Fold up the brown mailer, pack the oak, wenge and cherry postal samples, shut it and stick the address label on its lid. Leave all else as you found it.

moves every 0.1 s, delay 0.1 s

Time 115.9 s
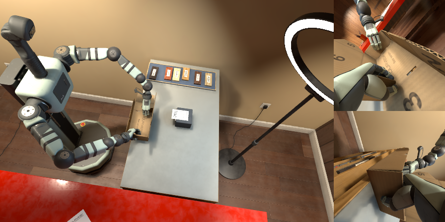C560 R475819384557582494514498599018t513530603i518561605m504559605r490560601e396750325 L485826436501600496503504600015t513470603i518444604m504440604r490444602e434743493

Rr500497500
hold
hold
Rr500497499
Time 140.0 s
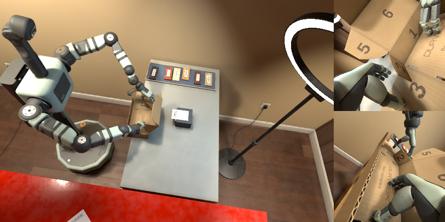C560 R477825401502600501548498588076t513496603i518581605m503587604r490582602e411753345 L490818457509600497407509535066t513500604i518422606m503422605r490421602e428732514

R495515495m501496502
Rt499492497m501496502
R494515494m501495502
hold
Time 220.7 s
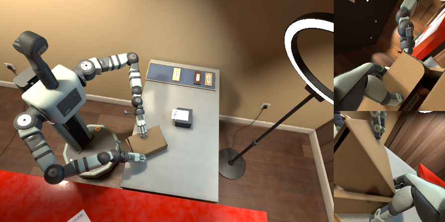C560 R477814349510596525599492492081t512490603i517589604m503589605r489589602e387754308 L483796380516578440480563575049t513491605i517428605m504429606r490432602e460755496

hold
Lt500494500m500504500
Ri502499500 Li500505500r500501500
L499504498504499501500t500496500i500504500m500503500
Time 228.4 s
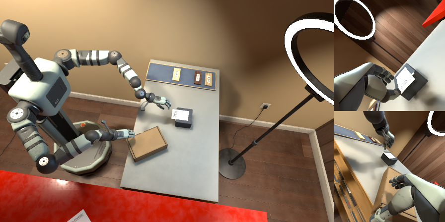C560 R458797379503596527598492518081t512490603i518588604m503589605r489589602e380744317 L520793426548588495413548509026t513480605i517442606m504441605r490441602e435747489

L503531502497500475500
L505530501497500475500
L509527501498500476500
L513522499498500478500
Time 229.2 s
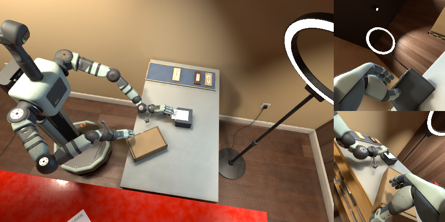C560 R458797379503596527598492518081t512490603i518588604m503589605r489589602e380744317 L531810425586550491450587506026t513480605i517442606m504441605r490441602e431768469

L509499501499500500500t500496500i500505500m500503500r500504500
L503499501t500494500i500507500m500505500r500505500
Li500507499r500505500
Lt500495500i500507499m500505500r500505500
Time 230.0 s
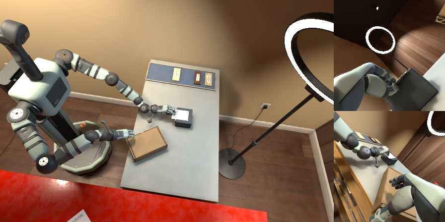C560 R458797379503596527598492518081t512490603i518588604m503589605r489589602e380745317 L534810425586550491450587505004t513470605i517454606m504452605r490452602e430771465

Lt500495500m500505500r500506500
Lt500494499i500501499m500505500
Lt501492497i500506498m500501499r500505500
Lt501486494i499510496m500502497r500503499
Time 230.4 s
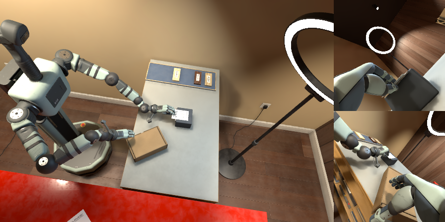C560 R458797379504596527598491518081t512490603i518588604m503589605r489589602e380745317 L534809425586550491451587505001t513468605i518455606m503455606r490457603e430771465

Lt502482492i499513495m500504497r501504498
Lr501505498
Lr501504498
Lt501485494
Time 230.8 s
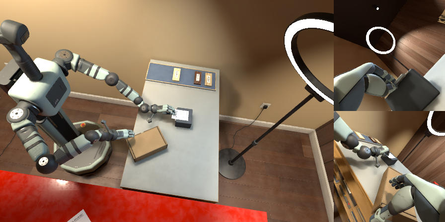C560 R458797379503596527598492518081t512490603i518588604m503589605r489589602e380745317 L534809425586549491451587505000t513466604i519457606m503456604r490457603e430771465

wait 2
R504495484495508499500t500503501i500492501m500497500r500497500 L494489501
R509492468490516498500t500506501i500489501m500493500r500493500 L490476502
R510490462488520497500t500509501i500488501m500490500r500491500 L486463502
R509490462487520497500t500510500i500489500m500489500r500490500 L486456503
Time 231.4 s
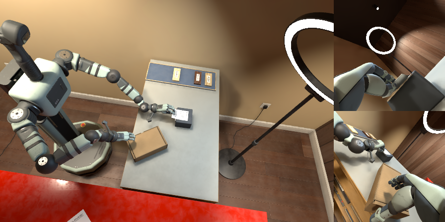C560 R461795370508598518600491504075t512494605i518579605m504584605r490584602e380740317 L532803425586550491450587505000t513465604i519457606m503456604r490459602e434760473

R510490462487520498500t500510500i500489500m500489500r500490500 L488456501
R511491464488518498500t500511500i500489500m500489500r500489500e511491510 L489460498500501500500
R507494477493512499500t500511500i500489500m500489500r500489500e507497507 L486472490500506500500e501480512
Rt500511500i500495500m500489500r500489500 L480483481500512500500
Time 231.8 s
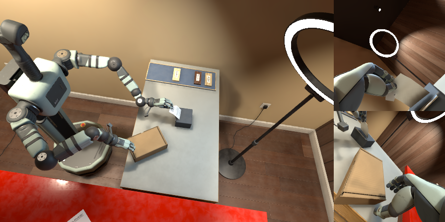C560 R466791354514599498597486478048t512507605i518565605m504570605r490571602e382736320 L527786424586550489451587506000t513465604i519458605m503455605r490461601e436746481

Rt500510500i500496500m500495500r500495500 L475493474500516500500
Rt500503500m500495500r500495500 L473497470500518500500
Rt500503500 L473501468500519500500
Rt500503500i500498500m500498500r500497500 L473501468500519500500
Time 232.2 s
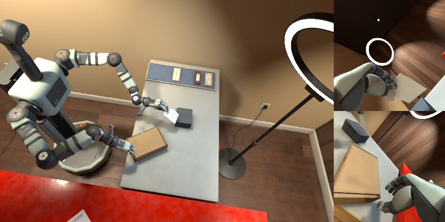C560 R466791353513599497596486477031t512517605i518560605m504561605r490562602e383736320 L517783412581550470453587518000t513465604i519458605m503455605r490461601e436741480

Rt501510498i500494499m500497499 L473501469500519500500
Rt500501500i500499500m500499500 L473501469500519500500e500503492
Ri500502500m500501500 L473501468500519500500t502486494i498511495m501505497
L473501468500519500500
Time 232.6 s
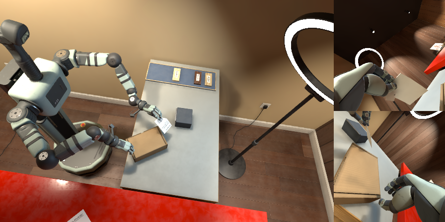C560 R466791353513599497596486477024t513522604i518557605m504558605r490560602e383736320 L506784398570550449460587530000t513465604i519458605m503455605r490461601e436741477

Rm500501500 L474501468500519500500
L474501468500519500500
L474501468500519500500
L475500471500518500500
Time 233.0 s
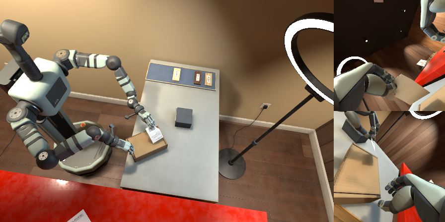C560 R466791353513599497596486477028t512519605i518559605m504560605r490560602e383736320 L494785383553550432470586540000t513465604i521459605m504455605r490461601e435742471

L484500482500511500500
Lt502485494i496511495m500505498
L499499501500501500500
hold
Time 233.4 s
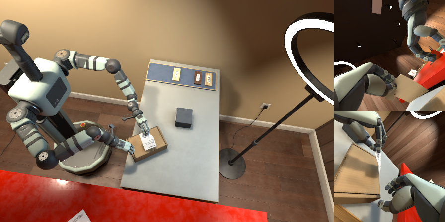C560 R466791353513599497596486477028t512519605i518560605m504560605r490560602e383736320 L489785376543550425475586544000t513465604i521459605m504455605r490461601e435743468

Lt503485494i494511495m500506497
hold
hold
Li498510495
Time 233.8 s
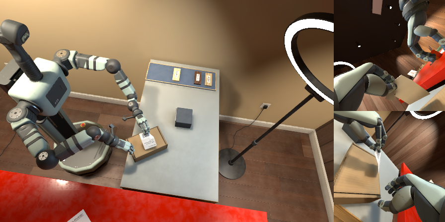C560 R466791353513599497596486477028t512519605i518560605m504560605r490560602e383736320 L489785377543550425475586544000t512465604i518459605m504455605r490461601e435743468

R500499502 L498498502
hold
hold
hold
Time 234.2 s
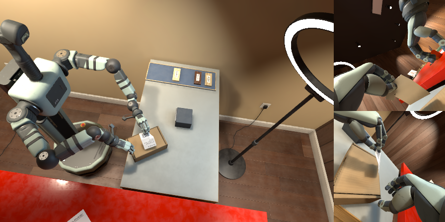C560 R466791353513599497596486477028t512519605i518560605m504560605r490560602e383736321 L489785377543550425475586544000t513465604i520459605m504455605r490461601e435742468

Lt504485494i496511495
R502501501499499500500 L499501500498498502500
R507504503500497501500 L500504499496495505500
R512506505500496502500 L500507498495493508500
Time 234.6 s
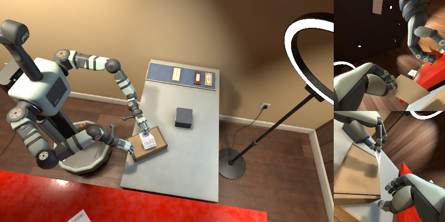C560 R467792353513599497597487478028t512519605i518560605m504560605r490560602e384737321 L489785377543550425472587542000t513466604i521459605m504455605r490461601e435744468

R514507505500495502500 L500507498494492509500
R511505505500496501500 L499505499495493507500
hold
hold
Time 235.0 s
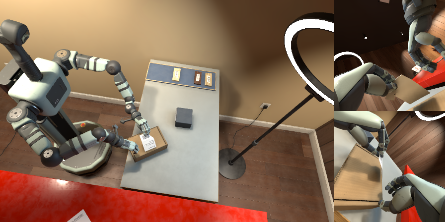C560 R472794355511599498598489483028t512519605i518560605m504560605r490560602e386738324 L489788376545550426460586533000t513466604i521459605m504455605r490461601e435746468

R498499500500500500500 L498499501500500500500
hold
hold
L499502501
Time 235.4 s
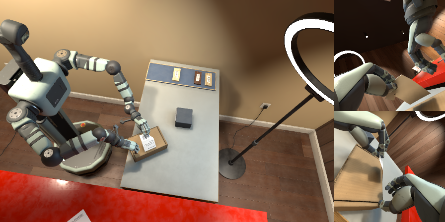C560 R472794355511599498598489484028t512519605i518560605m504560605r490560602e386738324 L489788376545550426459585532000t513466604i521459605m504455605r490461601e435746468

L498505501
L497506501
R502500502 L497507503
R519506509501496503500 L495512508501501499500
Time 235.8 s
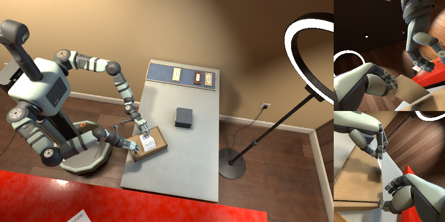C560 R472794355511599498598489484028t512519605i518560605m504560605r490560602e386738324 L489790376545550426459585532000t513466604i521459605m504455605r490461601e435747467

R538513517501493505500 L493519513t505485494m500506497
R544516520500492505500 L493522514501501498500
R538517519500493504500 L494523514501502497500
R529517516500495503500 L494520510502502497500
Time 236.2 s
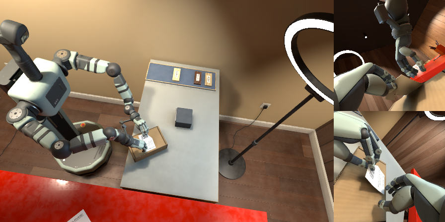C560 R485799360505600499600495491028t512519605i518560605m504560605r490560602e396739336 L487797380545550426461586534000t514466604i521459605m504455605r490461601e435752468

R520517512500496502500 L494517507502502497500
R510510507 L495510504
R502504502
L499500499
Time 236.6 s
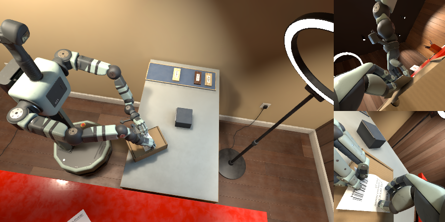C560 R495806366501600500600499498028t512519605i518560605m504560605r490560602e404743353 L485805383545550426465586537000t514466604i521459605m504456604r490460602e434758469

hold
hold
hold
hold
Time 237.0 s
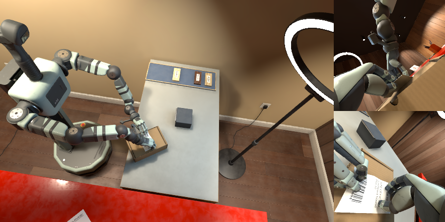C560 R495806366501600500600499498028t512519605i518560605m504560605r490560602e404743352 L485805383545550426465586537000t515466604i521459605m504456604r490459602e434758468

R497499499 Lm500503498r500503498
hold
Rm499500501
hold
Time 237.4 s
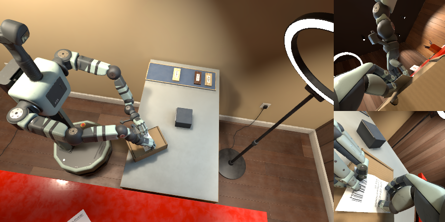C560 R495806365501600500600499498028t512519605i518560605m504560605r490560602e403743352 L485805383545550426465586537000t515466604i521459605m504456604r490460601e434758468

hold
R498501500 Lt502484494
R498502500m501501500
R498503500
hold
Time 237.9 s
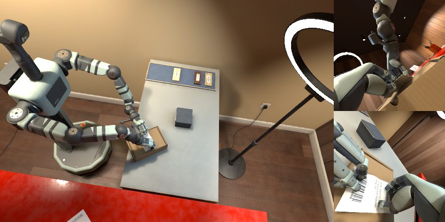C560 R495806365502600500600498497028t512519605i518560605m503559605r490560602e403743352 L485805383545550426465586537000t514466604i521459605m504456604r489460601e434758468

Lt502484493m500503499r501504498
hold
hold
R497503501 Lt501492497i497506497m500501499r501502499
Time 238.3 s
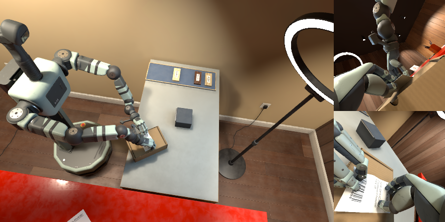C560 R495806365502600500600498497028t513519605i518560605m504559605r490560602e403743352 L485805383545550426465586537000t514466604i521459605m504456604r490460601e434758468

Rm500502500 Lt500500501i500499500m500500499r500499500
Lt500501500m500499500
Lm500499500
R498503500t501500500 Lt500501499i500499500m500498500r500499500
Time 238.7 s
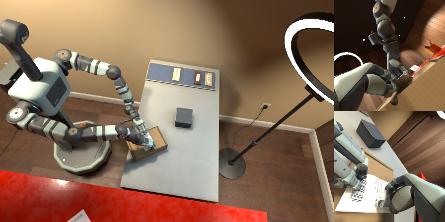C560 R495806365502600500600498497028t512519605i518560605m504560605r490560602e403743352 L485805383545550426465586537000t514468605i521458605m504455604r490459601e434758468

Rm500501501 Lr500498500
Lt500505500i501495501m500495501r500494500
Rm499501501 Lt499509500i500491500m500492501r500492500
Rt501500499 Lt499509500i498491500m499493501r500491501
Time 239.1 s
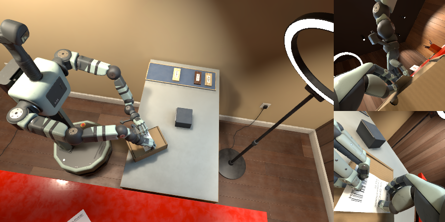C560 R495806365502600500600498498028t512519605i518559605m504560605r490560602e403743352 L485805383545550426465586537008t514473604i522453606m504450604r490453601e434758468

Lt499507500m499497501
Li498497500
Rt500500501 Li498499500m500501500
L497498504501501499500t499501500r500499500
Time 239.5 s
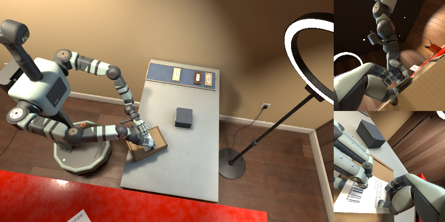C560 R495806365502600500600498498028t513519604i518559605m503559605r490560602e403743352 L485805383545550426465586537019t513478604i519447605m503447605r490448602e434758468

L495498510502502497500t499500500e501499509
Rt499500500 L493497515503503495500
Rm500502502 L493497516503504494500t500498500
Rt498500500 L493497518505505497500t500496500
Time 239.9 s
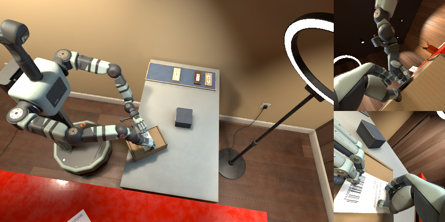C560 R495806366502600500600498497028t513519605i518559605m503559605r490560602e403743352 L483804388545550426472587541018t512478604i518447605m504447605r490447602e434756472

L494500525508506502500
Rm501503501 L496502527510506505500t500497500
L498506524512505506500
L500510517513504507500
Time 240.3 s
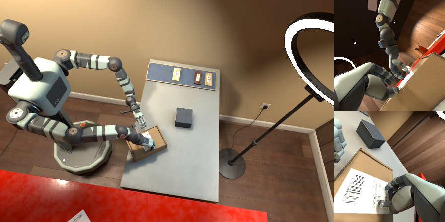C560 R495806365502600500600498497027t512519605i518559605m503559605r490560602e403743352 L481805397538559429472580553015t512474604i518447605m504447605r490447602e435749478

Rm500504501 L503514510514502508500
L506518505513500507500
L508520500510500505500
L509519496508500504500
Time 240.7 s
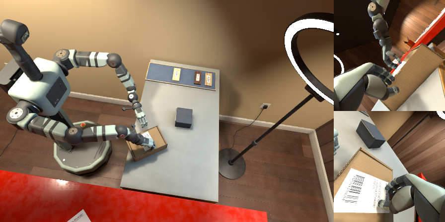C560 R495806365502600500600498497027t513520605i518559605m504560605r490560602e403743352 L484813402529576442466565568014t512474604i518447605m504447605r490447602e436742478

Rt499498499 L509515491507500503500
L507508491505500502500
Rt499498500 L503503495
Rt500500501m500504502
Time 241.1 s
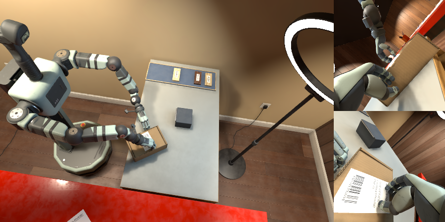C560 R495806365502600500600498497028t512518604i518559605m504559605r490560602e403743352 L487818399526581447464559572014t512474604i518447605m504447605r490447602e436744474

hold
Rt501501500m500502501
Rt501506499i500497500m500499500
Rt501507499m500498500
Rt501504499m500499500 L499500499
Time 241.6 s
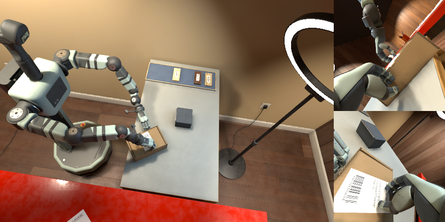C560 R495806365502600500600498497027t512519604i518559605m504559605r490560602e403743352 L487818399526581447464559572014t512474604i518447605m504447605r490447602e436744474

Ri499500500
Rt500495500i500502500m500502500
Rt500495501i500503500m500502501
hold
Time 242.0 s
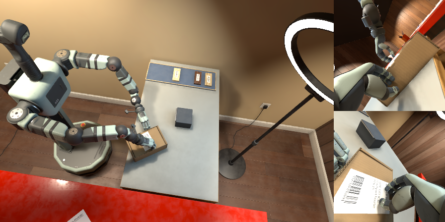C560 R495806365502600500600498498024t513521604i518558605m504559605r490560602e403744352 L487818399526581447464559572014t512474604i518447605m504447605r490447602e436744474

Ri500503501m500502501
R499503497
R499503496
R495504503
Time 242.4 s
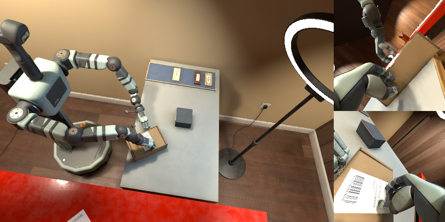C560 R495806365502600500600498498027t513519604i518559605m504559605r490560602e404744352 L487818399526581447464559572014t512474604i518447605m504447605r490447602e436744474

R491504512t499499500m499502501
R488504518 L499500499
R486504520
R486504522
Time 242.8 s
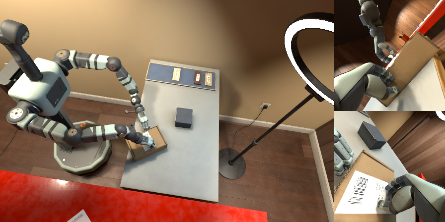C560 R493806368502600500600497497030t512519604i517561606m503561605r490560602e403743351 L487818398526581447464559573014t512474604i518447605m504448605r490447602e436744474

R487504522
R487503521t501500500i500499499m501500500
R487503520i500498499
R487503520
